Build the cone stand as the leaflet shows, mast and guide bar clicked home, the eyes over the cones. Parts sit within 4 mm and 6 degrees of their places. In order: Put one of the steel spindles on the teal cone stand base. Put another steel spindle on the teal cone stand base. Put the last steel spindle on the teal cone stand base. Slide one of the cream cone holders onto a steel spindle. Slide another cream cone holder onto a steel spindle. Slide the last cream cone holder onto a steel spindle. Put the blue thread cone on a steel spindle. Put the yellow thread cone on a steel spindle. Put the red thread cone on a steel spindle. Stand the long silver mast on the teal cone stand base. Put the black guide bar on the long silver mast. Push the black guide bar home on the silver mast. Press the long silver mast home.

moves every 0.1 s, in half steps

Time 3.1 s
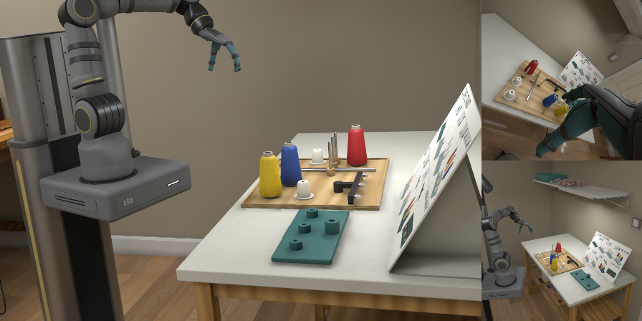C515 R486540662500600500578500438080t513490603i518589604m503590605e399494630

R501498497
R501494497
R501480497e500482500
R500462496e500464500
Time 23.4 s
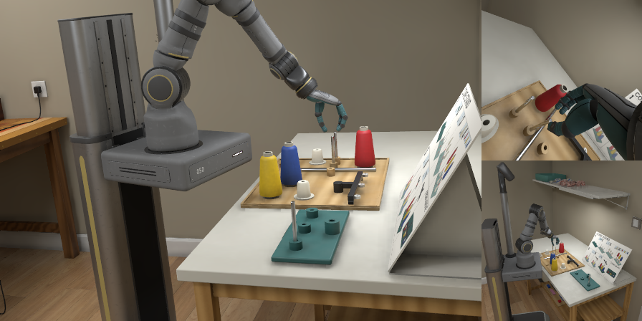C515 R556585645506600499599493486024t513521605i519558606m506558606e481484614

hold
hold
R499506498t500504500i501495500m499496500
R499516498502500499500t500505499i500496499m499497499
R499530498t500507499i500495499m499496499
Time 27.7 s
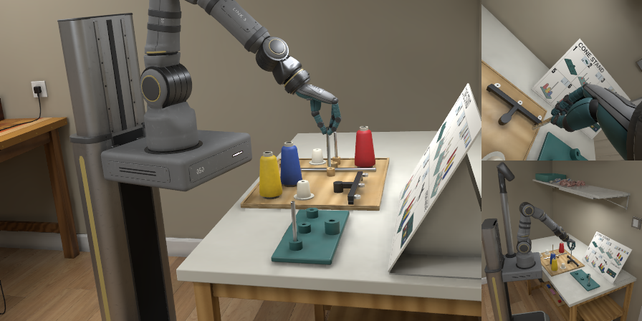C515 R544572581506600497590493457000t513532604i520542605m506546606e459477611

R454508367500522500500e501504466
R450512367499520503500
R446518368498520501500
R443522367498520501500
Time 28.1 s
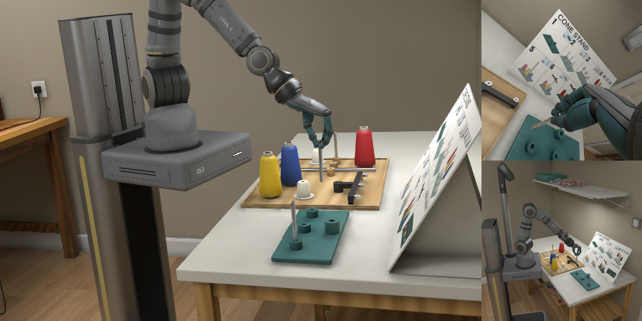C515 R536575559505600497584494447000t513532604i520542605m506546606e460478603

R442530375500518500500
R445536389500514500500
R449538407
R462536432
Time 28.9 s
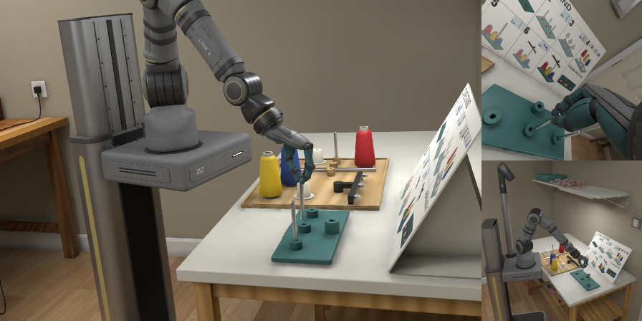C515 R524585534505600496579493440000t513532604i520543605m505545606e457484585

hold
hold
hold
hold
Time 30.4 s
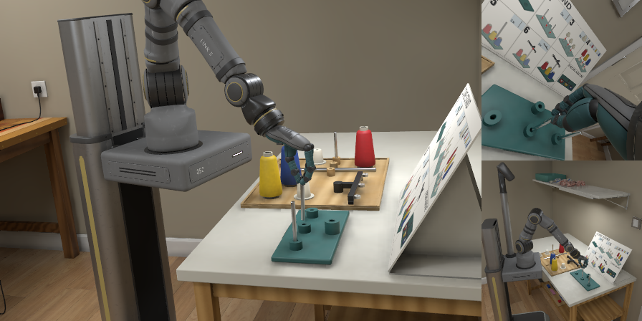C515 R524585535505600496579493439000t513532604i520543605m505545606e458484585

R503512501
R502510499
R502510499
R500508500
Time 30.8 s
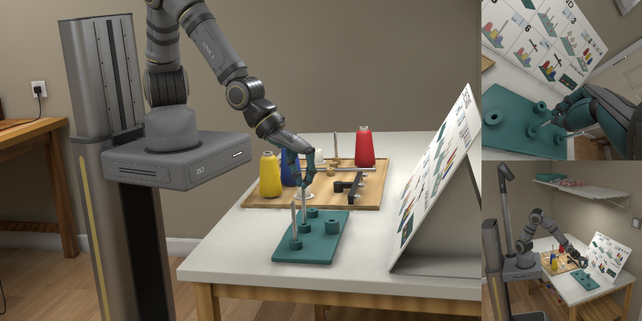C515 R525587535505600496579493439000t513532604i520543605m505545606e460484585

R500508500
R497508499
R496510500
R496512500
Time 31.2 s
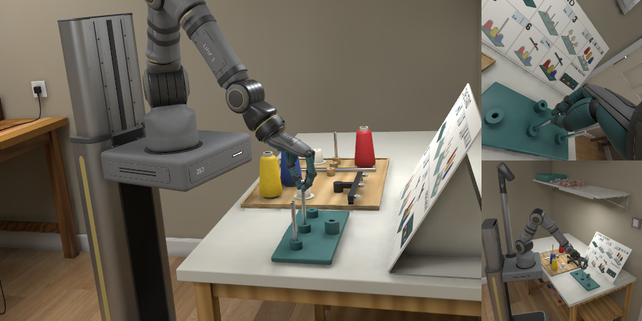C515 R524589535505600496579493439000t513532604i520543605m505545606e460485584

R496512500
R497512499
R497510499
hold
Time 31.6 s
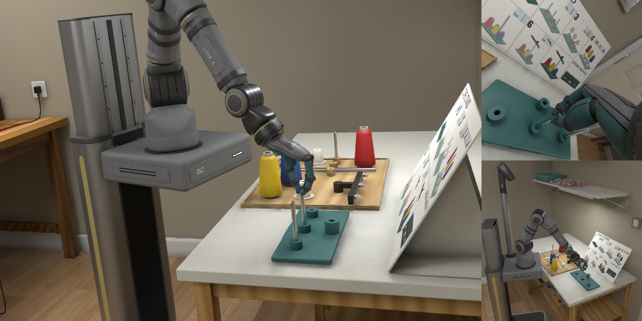C515 R524591535505600496579493439000t513532604i520543605m505545606e461485583

hold
hold
Rt499504499m500497499
R502498499t500501500i500499500m500499500
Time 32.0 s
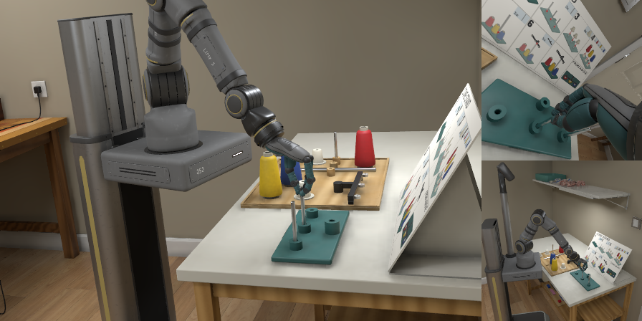C515 R524591535505600496579493439000t513532605i520542605m505546606e461486583

R502496499t500499500i500501500m500501500
R502494499t500499500i500502500m500501500
R499488498t500498500i500502500m500502500
R500480500t500498500i501507501m500503500
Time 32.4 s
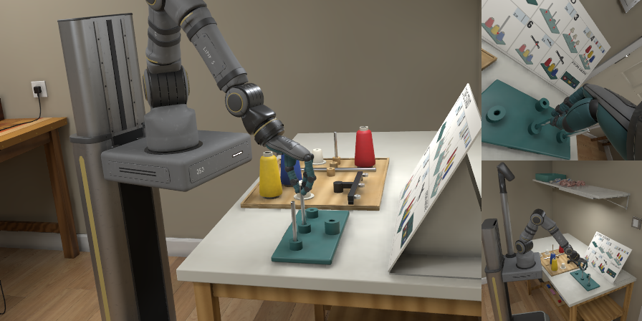C515 R524590535505600496579493439002t513530605i519542605m505548606e461485583

R501468502t500495499i501511499m500506499
R505460511t500490500i500516500m500510499
R516454528500498500500t500492500i500514500
R528454553t500495500i500509500
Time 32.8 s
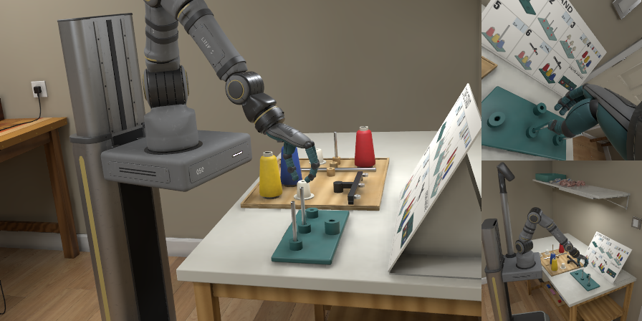C515 R525583538505600496579493439022t513522605i520557606m505557605e458483587

R542454580500492500500i500503500m500502500
R551458602500488500500
R554462614500484500500
R555468620500480500500
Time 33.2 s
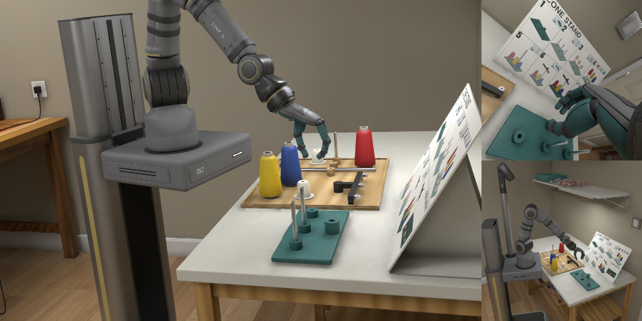C515 R532577552506600496582493444024t513521604i520558606m506558605e460479599

R552474624501478502500
R551478625502476499500
R548482628502474499500
R548486628502474499500
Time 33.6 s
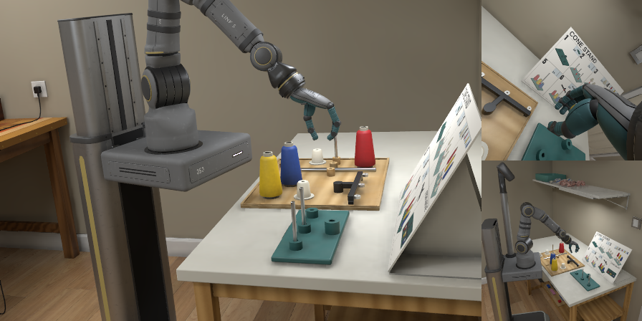C515 R542572576506600497590493457024t513521604i520558606m506558605e459477609

R544490630500474500500
R542496631500474500500e504500513
R541500632500474500500e513498505
R540502634502474499500
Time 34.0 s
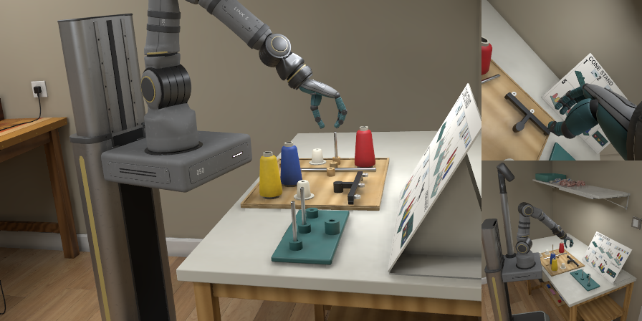C515 R548571597506600498595494471024t513521604i520558606m506558605e459478613

R539508637502472499500
R534510633502474499500
R532514632500474500500
R527516632500476500500
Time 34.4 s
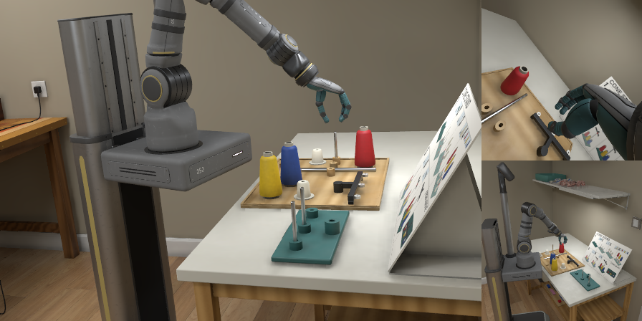C515 R554573620506600499599494486024t513521604i520558606m506558605e464478611

R525520632500476500500
R523524632502478499500
R520530626502480499500
R516534622502482499500
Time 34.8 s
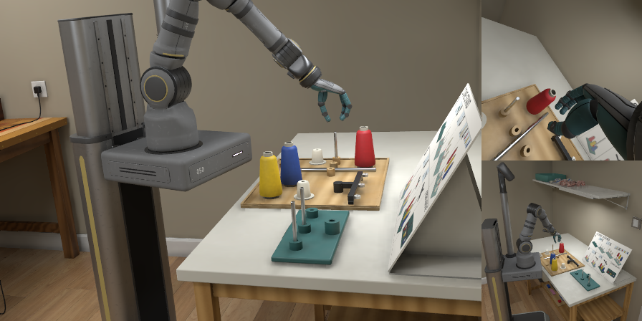C515 R558578642506600499600494498024t513521604i520558606m506558605e475481611

R510536606
R508536588
R504530558
R502524535502498499500
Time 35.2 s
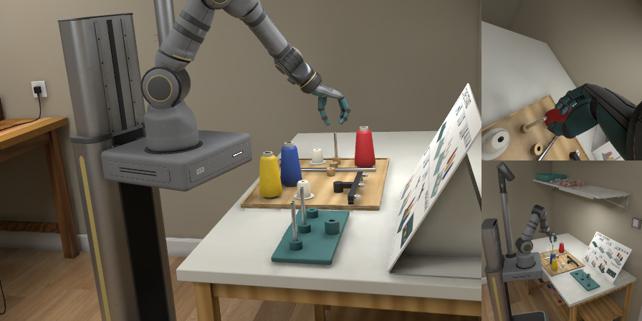C515 R559584656506600500600494502024t513521604i520558606m506558605e486487613

R501514515
R500506504
R500502500500500500500
hold
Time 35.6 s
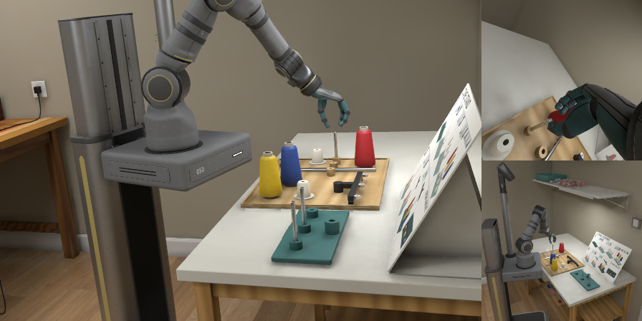C515 R560585658506600500600494503024t513521604i520558606m506558605e488488613

hold
hold
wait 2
R498498496
hold
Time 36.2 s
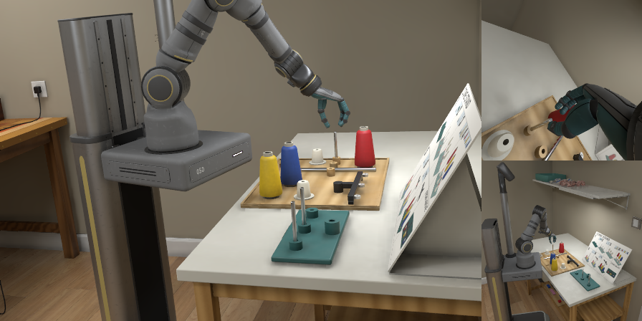C515 R559585658506600500600494503024t513521604i520558606m506558605e488488613

hold
hold
R501506497t500503500i500496500m500497500
R501514497i500498500m500499500
R501528497t500506499i500497499m500497499
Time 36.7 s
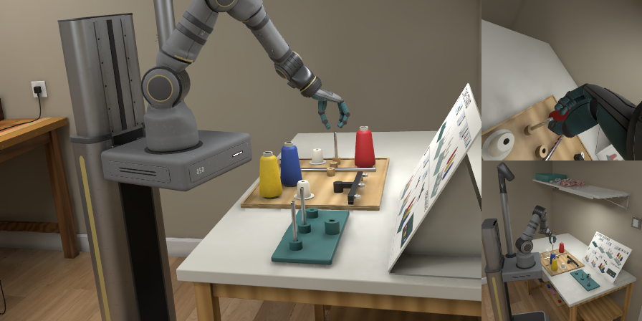C515 R560587658506600500600494503020t513523604i520555606m505556605e488489613

R501536497t499500500i500499500m500499500
R501534497t500503499i500497499m500498499
R501526497t500500501i500499500m500499500
R499514498t500502500
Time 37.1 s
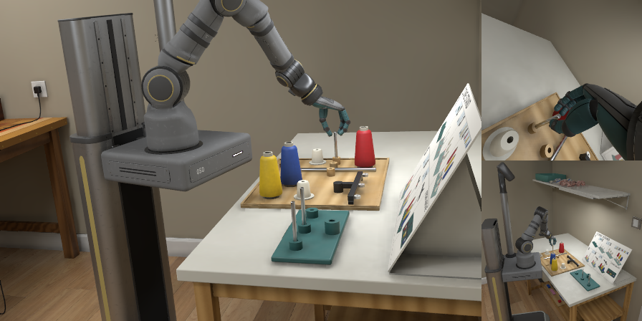C515 R560592658506600500600494503016t513525604i520553605m505554605e492491614

Rt500503499i500499500m500498500
Rt500501500i501500500m500500501
Rt500499500
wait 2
Rt500503500i499496500m500494499
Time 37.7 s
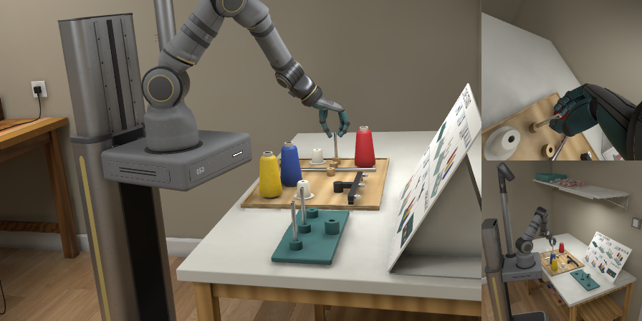C515 R560593658506600500600494503015t513526604i521553605m505554606e492492614

hold
Ri500496500
Rt500503500i500496500m500495500
Rt500503500i500496500
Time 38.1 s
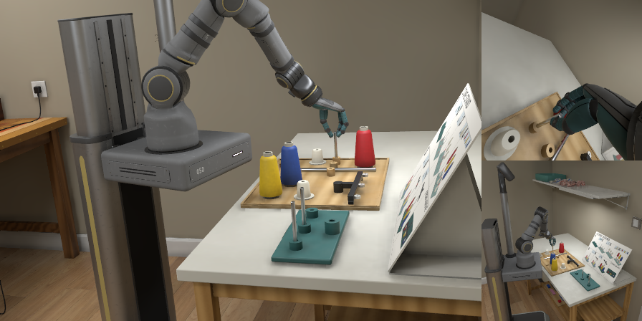C515 R560593658506600500600494503006t513529604i520548605m506547605e492492614

Rt500503500i500496500m500496500
Rt500503500i500495500m500495500
Rt499499500i500495500m499500500
Rt500502499i499499499m500499499
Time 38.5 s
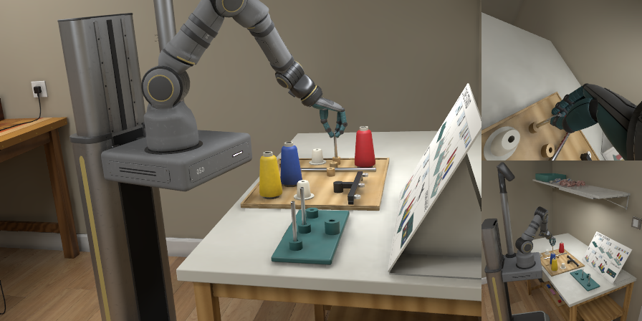C515 R560593658506600500600494503002t513530605i520544606m505545606e492492614

Rt500505498m500499498
Ri500502499
Rt500504499i500501500m500498499
R499494498i500499500
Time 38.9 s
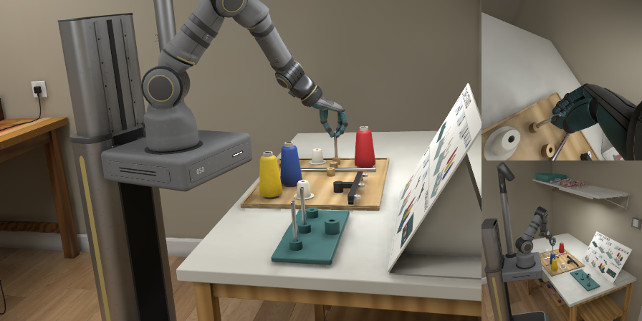C515 R560593658506600500600494503001t513532604i520546605m506545605e492492614

R499484498i500498500
R499470498
R500460496
R500454482
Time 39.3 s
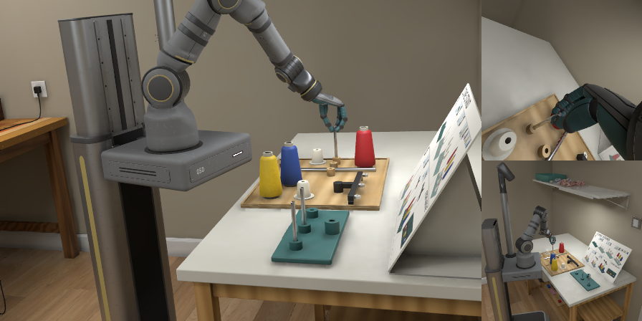C515 R560588658506600500600494503001t513532604i520545605m506545605e490490614

R498450461
R496448428500502500500
R492448399500506500500
R488450377500508500500i499498499
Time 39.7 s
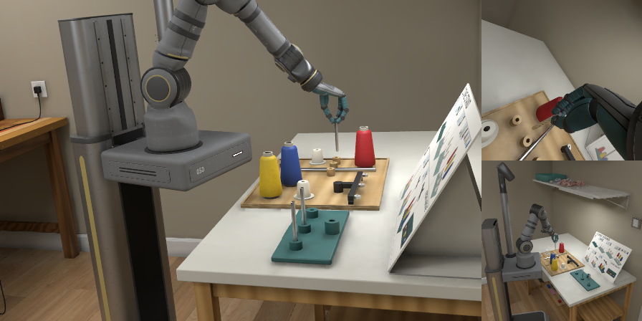C515 R559580646507600500600493501001t513532604i520545605m506545605e481484611

R483456368500512500500
R480464360500514500500t500504499m500497499
R475472360500514500500
R472478362500514500500
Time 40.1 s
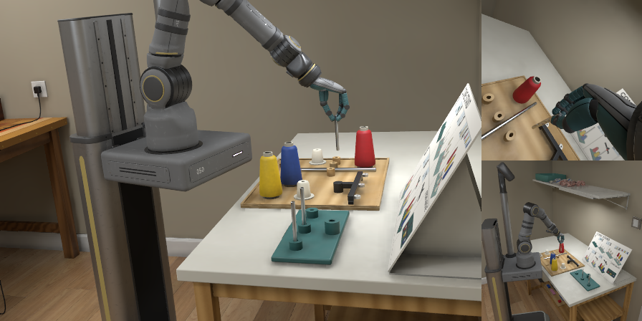C515 R556574623507600500600493494001t513532604i520545605m506545605e468479610

R469484366500516500500
R469490375500514500500
R471494392498512501500e473496491
R473498404498510501500e478500487
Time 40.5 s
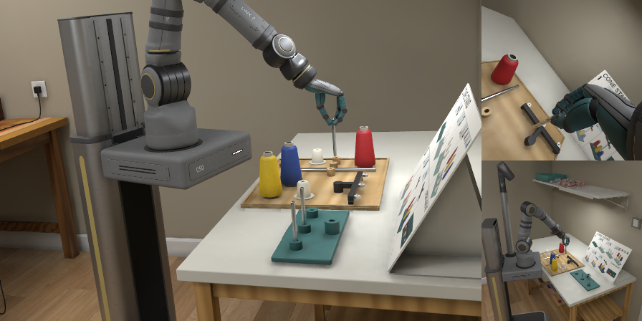C515 R551572603507600499599493486001t513532604i520545605m506545605e462477610

R473500409498510501500e475508481
R466500394500512500500
R459506382500514500500
R451514370500516500500
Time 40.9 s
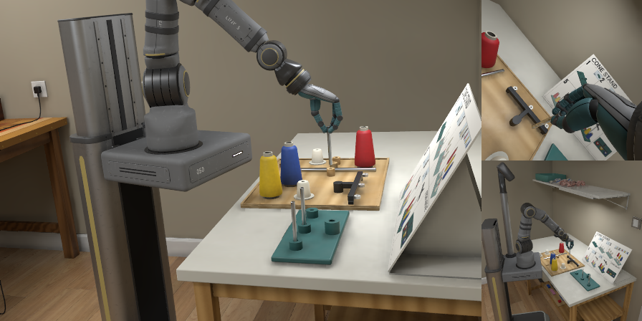C515 R545573586507600499598493479001t513532604i520545605m506545605e458478604

R446522368500516500500
R442530370500514500500
R441536377500512500500
R447540392
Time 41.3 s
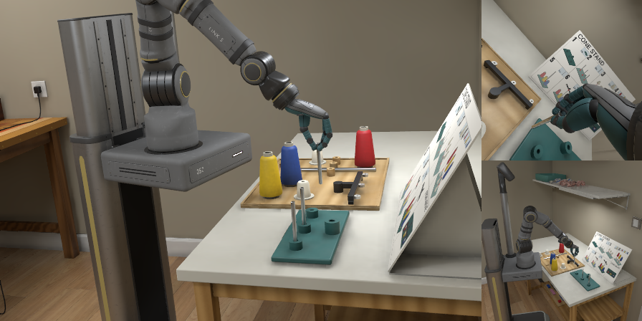C515 R536578565507600499596493471001t513532604i520545605m506545605e452481592

R454542411498506501500
R466538441
R478532464
R489518483
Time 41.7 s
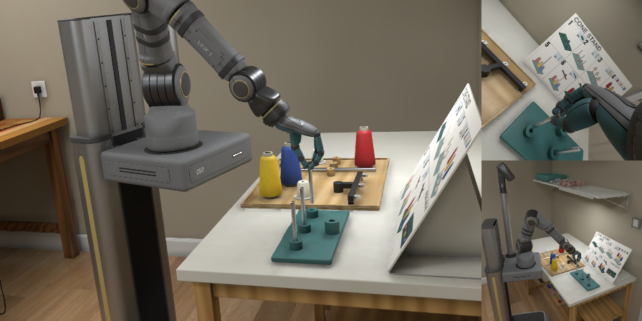C515 R530584555507600498595493470000t513532604i520545605m506545605e449485583

hold
hold
R500500500
hold
hold
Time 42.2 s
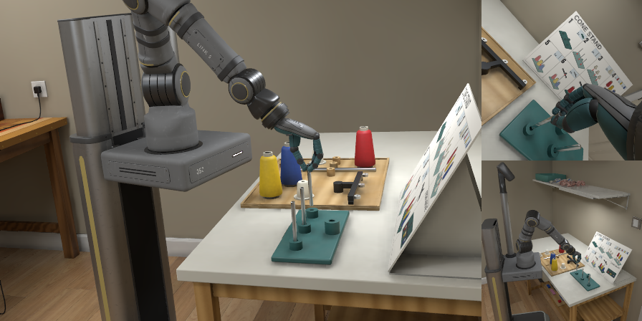C515 R530585555506600498595493470000t513532604i520545605m506545605e449485582

hold
hold
R502500499
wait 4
R502502499
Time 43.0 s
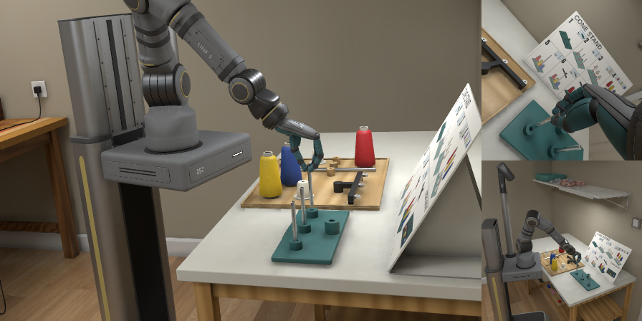C515 R530585555506600498595493470000t513532604i520545605m506545605e450485582

R502506499
R501508497
R501510497
R499510498
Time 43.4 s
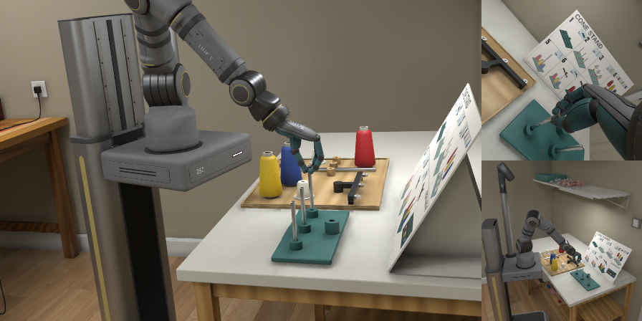C515 R530586554506600498595493470000t513532604i520545605m506545605e450485581

R500510500
R500508500
R500508500
R501508497
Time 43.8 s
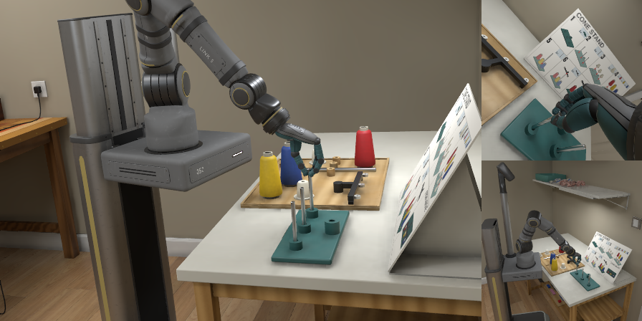C515 R530588555506600498595493470000t513532604i520545605m506545605e451486581

R502510499
R502510499
R502512499
R502512499
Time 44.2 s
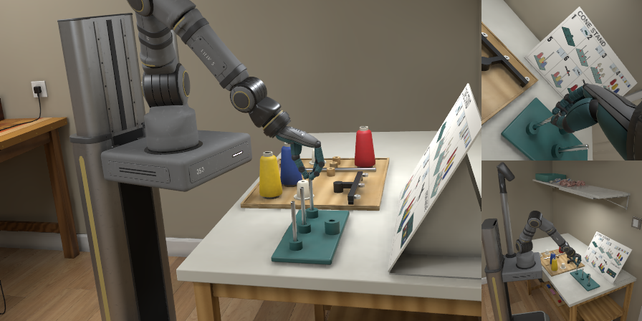C515 R530590554506600498595493470000t513532604i520545605m506545605e453486580

R502512499
hold
hold
hold
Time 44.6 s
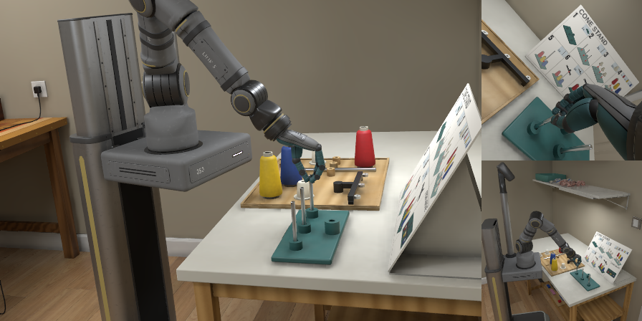C515 R530591554506600497595493470000t513532604i520545605m506545605e454487579

Rt499504499i500499500
R500498500t500501500m500499500
R500496500t500499500i500501500m500501500
R499494498
R499490498t500498500i500502500m500502500
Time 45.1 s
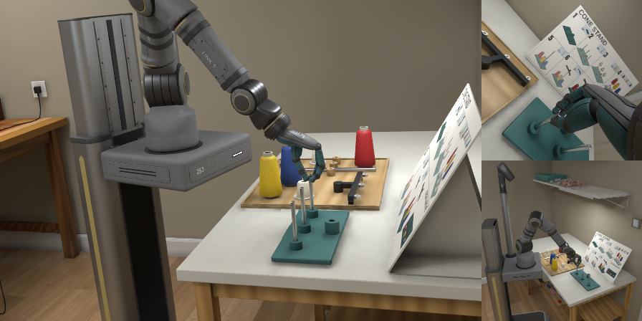C515 R530591554506600498595493470003t513530604i520546605m506546605e453487579

R499480498t500497500i500503500m500503500
R500458500t500494500i500507500m500507500
R500436500t500491500i500510500m500511500
R500426500t500493500
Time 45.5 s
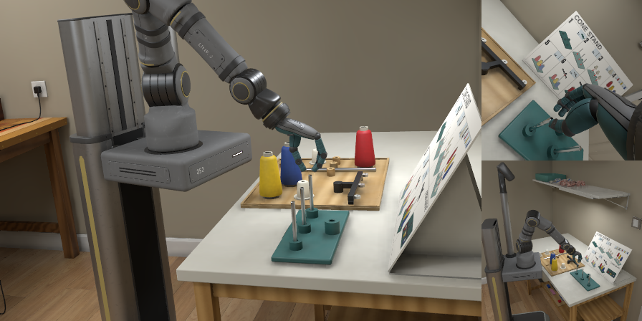C515 R530583554506600497595493470017t513524604i520554605m506554605e450485582

R499426498
R499442498
R499460498i500501500
R502478499
